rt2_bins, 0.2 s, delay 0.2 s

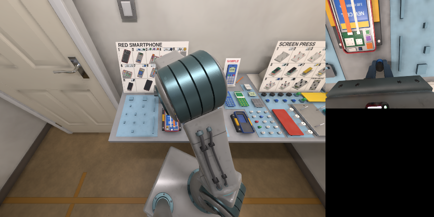R 382 365 12, 0 0 -100, -44 90 0, 19. Base. Head 26 55. Camera -11 182 552, 52 25 -82, 44 -90 0

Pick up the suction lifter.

0 127 104 145 128 128 128 255 128 128 128 128 128
